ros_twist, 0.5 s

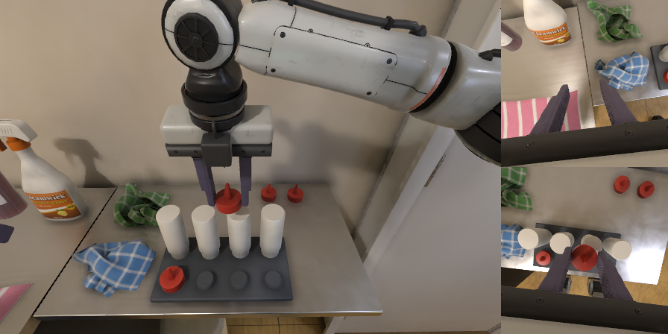R 439 38 1101, 18 0 -98, 0 -100 0, 45. L 372 407 1090, 42 0 -91, 0 -100 0, 55. Base. Head 0 37. Camera 157 0 1379, 80 0 -60, 0 -100 0

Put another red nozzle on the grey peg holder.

right_twist: {linear: {x: -0.122, y: 0.089, z: -0.038}, angular: {x: 0.00, y: 0.00, z: 0.00}}
right_gripper: {position: 0.041}
left_twist: {linear: {x: 0.000, y: 0.000, z: 0.000}, angular: {x: 0.00, y: 0.00, z: 0.00}}
left_gripper: {position: 0.055}
cmd_vel: {linear: {x: 0.000, y: 0.000}, angular: {z: 0.000}}
head: {pan: 0.00, tilt: 0.00}
